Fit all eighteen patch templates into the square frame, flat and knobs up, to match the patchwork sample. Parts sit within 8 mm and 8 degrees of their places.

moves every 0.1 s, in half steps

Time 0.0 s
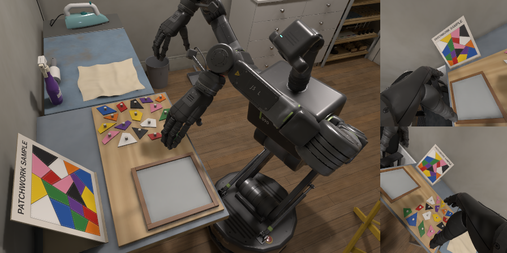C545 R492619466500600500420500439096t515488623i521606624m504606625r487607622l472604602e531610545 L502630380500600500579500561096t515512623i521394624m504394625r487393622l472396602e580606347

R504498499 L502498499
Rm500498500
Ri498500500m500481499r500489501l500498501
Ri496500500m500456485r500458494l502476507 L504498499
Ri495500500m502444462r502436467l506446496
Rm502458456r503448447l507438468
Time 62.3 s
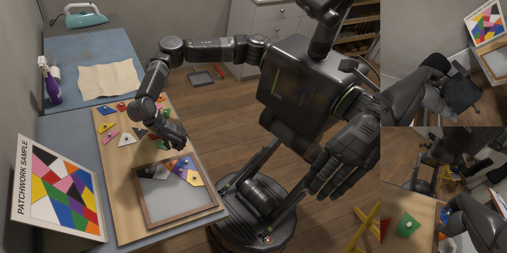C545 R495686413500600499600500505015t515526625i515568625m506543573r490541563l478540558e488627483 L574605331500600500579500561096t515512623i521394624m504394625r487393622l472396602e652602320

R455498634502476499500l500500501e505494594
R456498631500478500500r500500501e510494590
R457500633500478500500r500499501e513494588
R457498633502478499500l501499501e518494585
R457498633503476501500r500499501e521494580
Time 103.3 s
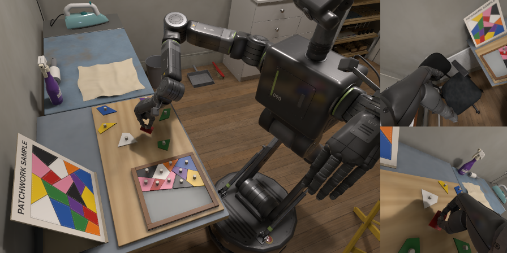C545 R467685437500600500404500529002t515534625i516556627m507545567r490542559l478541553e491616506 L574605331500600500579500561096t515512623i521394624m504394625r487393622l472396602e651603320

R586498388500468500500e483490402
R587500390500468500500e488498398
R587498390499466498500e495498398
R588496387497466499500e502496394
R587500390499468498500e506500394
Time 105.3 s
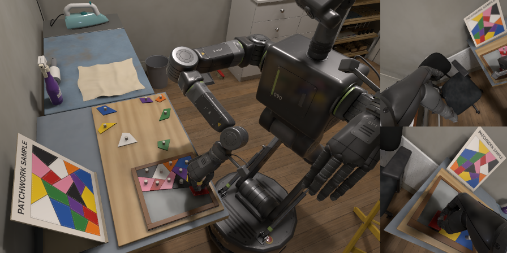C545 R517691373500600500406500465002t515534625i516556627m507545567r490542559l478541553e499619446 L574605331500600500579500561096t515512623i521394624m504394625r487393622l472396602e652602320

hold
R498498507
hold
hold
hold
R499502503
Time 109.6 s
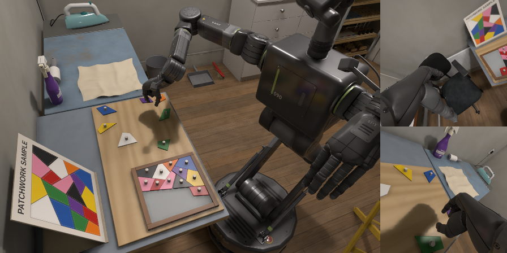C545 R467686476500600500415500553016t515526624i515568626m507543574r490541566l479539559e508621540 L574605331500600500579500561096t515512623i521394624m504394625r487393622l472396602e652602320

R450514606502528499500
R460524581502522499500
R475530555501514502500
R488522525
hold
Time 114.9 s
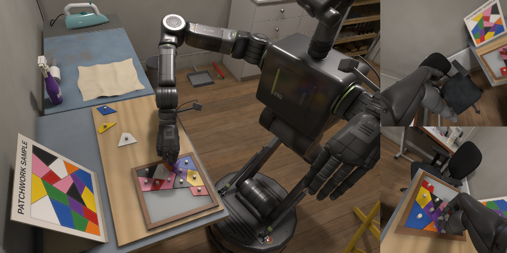C545 R495685395500600501517501401002t516533625i516556626m507544567r490541559l479541554e489613496 L574605331500600500579500561096t515512623i521394624m504394625r487393622l472396602e652602320

R543500386499418498500
R541502393497424499500
R537506405497432499500e513546377
R528510429498448501500
R519516457498466501500
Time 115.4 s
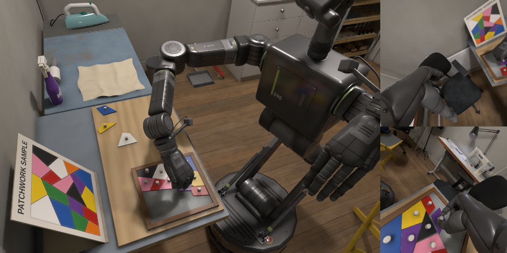C545 R504687373500600501565500424002t516533625i516556626m507544567r490541559l479541554e491625467 L574605331500600500579500561096t515512623i521394624m504394625r487393622l472396602e652602320

R509520482498482501500
R501522497498494501500
R499514503
hold
hold
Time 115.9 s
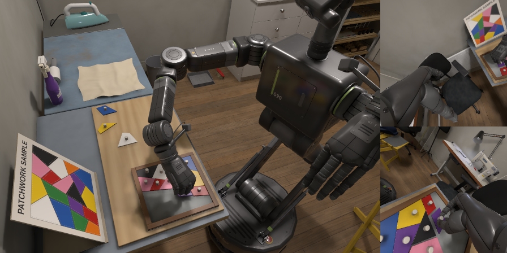C545 R504691372500600500569500428002t516533625i516556626m507544567r490541559l479541554e492628462 L574605331500600500579500561096t515512623i521394624m504394625r487393622l472396602e652602320

hold
hold
hold
R499498504
R498498507
hold
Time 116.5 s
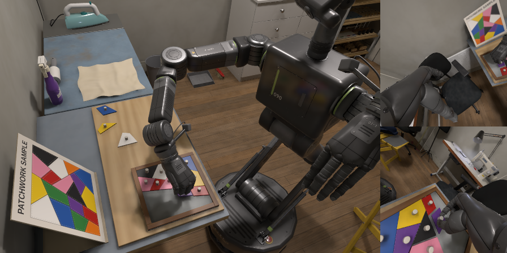C545 R504691372500600500569500427002t516533625i516556626m507544567r490541559l479541554e492628463 L574605331500600500579500561096t515512623i521394624m504394625r487393622l472396602e652602320

R500498506
Rt500507498i501493498
hold
hold
R501502502500496500500
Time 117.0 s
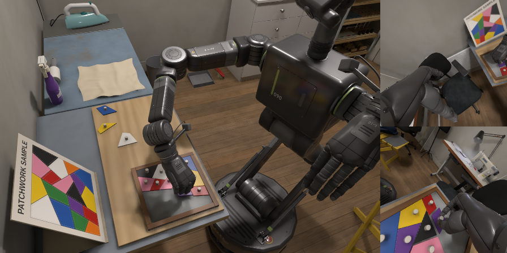C545 R504691372500600500569500428001t515534625i516556626m507544567r490541559l479541554e492628463 L574605331500600500579500561096t515512623i521394624m504394625r487393622l472396602e652602320

R501506502500494500500
R503512501
R501512502
R502508506
R503504509
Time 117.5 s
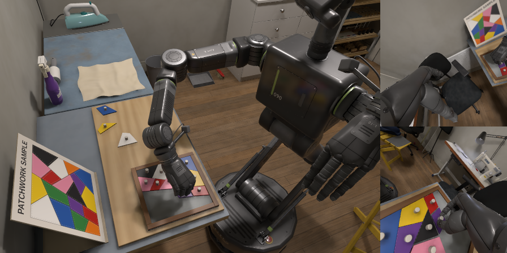C545 R504694372500600500571500429001t515534625i516556626m507544567r490541559l479541554e492630462 L574605331500600500579500561096t515512623i521394624m504394625r487393622l472396602e652602320

hold
R503502508
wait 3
R501498504t501503499i501496499
Rt501500500i500499500
R501496502t500499500i500501500
R499494503t500498500i500502500
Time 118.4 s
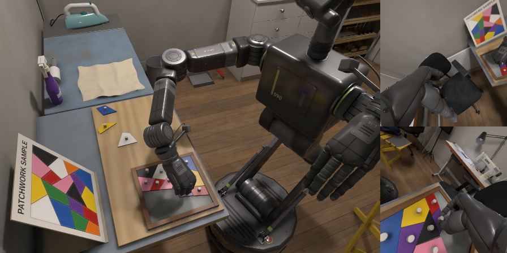C545 R505694373500600500571500429003t515533625i516557627m507544567r490541559l479541554e492630463 L574605331500600500579500561096t515512623i521394624m504394625r487393622l472396602e652602320

R501486502t500498500i500502500
R499476504500498500500t500497500i499503500
R498462518500494500500t500493500i499509499m500500502r500500502l500500502e496476512
R491456541500488500500i499509499m500499504r500499505l500500503
R484462575500478500500t500496499m500498504
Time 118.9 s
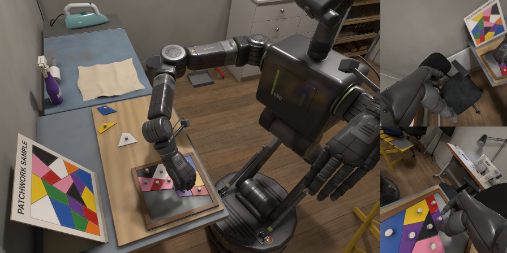C545 R504688376500600500573500432013t515527625i515565626m507543569r490541561l478541555e491627466 L574605331500600500579500561096t515512623i521394624m504394625r487393622l472396602e652602320

R479478605500468500500t500499500m500499504r500499504
R474488627500462500500l500500502e488498589
R472496641500458500500r500500502e492498594
R470498648500454500500m499501502e497496596
R471500650502454499500l500499501e502500592
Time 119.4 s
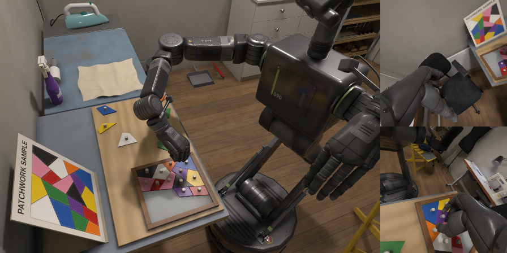C545 R498685404499600499590500457015t515525625i515568625m507542573r490540566l478541558e488626486 L574605331500600500579500561096t515512623i521394624m504394625r487393622l472396602e652602320

R470498648502454499500l501498502e507498588
R470498648502454499500i500499500m500501501l500499501e512498585
R468498648502454499500l501499501e516496583
R468498648502454499500e520496582
R470500648502454499500e524496581
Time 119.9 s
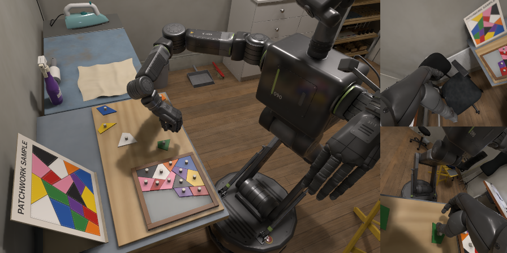C545 R490685439500600499600500492016t515525625i515568626m506543574r490540566l479539560e491625507 L574605331500600500579500561096t515512623i521394624m504394625r487393622l472396602e652602320

R472502645502454499500e527496578
R473506638502456499500e528498571
R474514627502460499500e528500562
R481524598502468499500
R487532566502478499500
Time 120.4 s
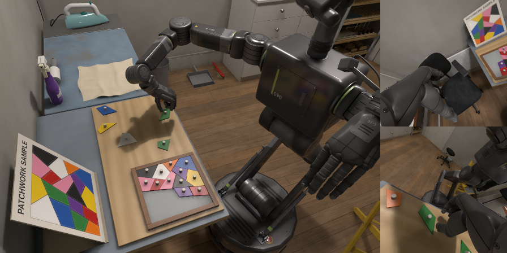C545 R483688469500600499597500525016t515525625i515568626m506543574r490540566l479539560e497625523 L574605331500600500579500561096t515512623i521394624m504394625r487393622l472396602e652602320

R494524532
R496512512
hold
hold
R502498499
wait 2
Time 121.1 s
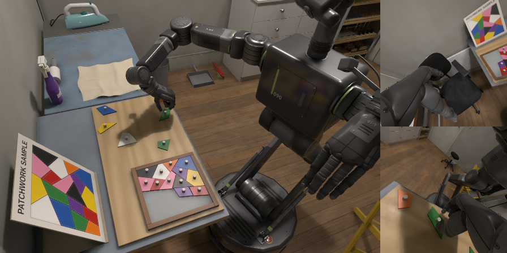C545 R482691473500600500596500529016t515525625i515568625m506543574r490540566l479539560e498626525 L574605331500600500579500561096t515512623i521394624m504394625r487393622l472396602e652602320

R501498497
R503498497
hold
hold
hold
R500510500t500504500i500497500
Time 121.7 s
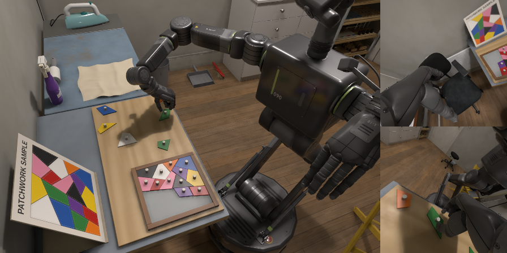C545 R482691473500600500596500529016t515525625i515568625m506543574r490540566l479539560e498626525 L574605331500600500579500561096t515512623i521394624m504394625r487393622l472396602e652602320

R500520500t500506500i500495500
R500524500t500506500i500494500
R500518500t500506500i500494500
Rt500505500i501494500
R503502501t500505500i501494500
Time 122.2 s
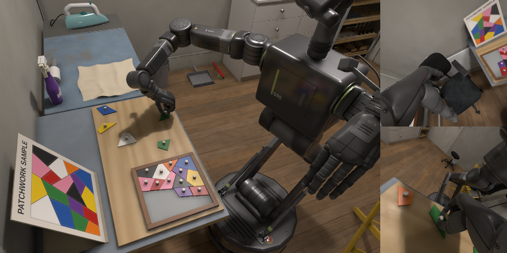C545 R482695473500600500596500529005t515533625i515561626m506544574r490540566l479539560e497627524 L574605331500600500579500561096t515512623i521394624m504394625r487393622l472396602e652602320

Rt500506500i501494500
R503500501t500503499i500497499
Rt501507497i501494497m500500498r500500498l500500498
Rm500500497r500500497l500500497
Rt501509497i501493498m500500497
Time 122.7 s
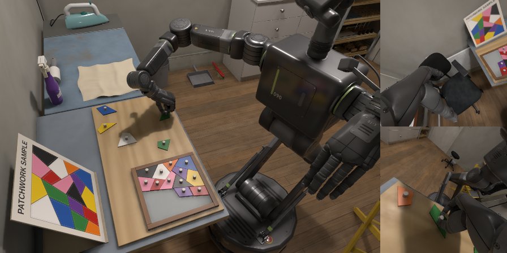C545 R482696473500600500596500529001t515535624i516558625m506544573r490540564l479539558e497627524 L574605331500600500579500561096t515512623i521394624m504394625r487393622l472396602e652602320

Rt500508498m500500497r500500497l500500497
R502494499m500500497r500500497
R502486499
R501476497t501508498i501492498m500500497r500501498l500501498
R500468494500502500500
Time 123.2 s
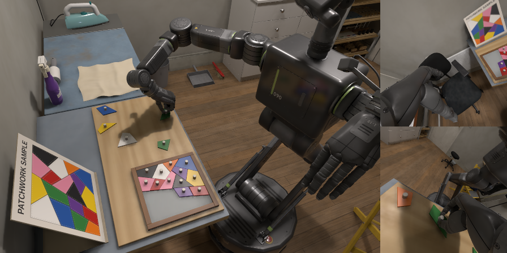C545 R483694473500600500596500529000t514536624i516558626m506544569r490540561l479539555e497627524 L574605331500600500579500561096t515512623i521394624m504394625r487393622l472396602e652602320

R502460480500506500500
R502458463500512500500m500500498r499501499l500501499
R505466428500524500500
R505476397501536502500e475492445
R506486369500546500500e468494424
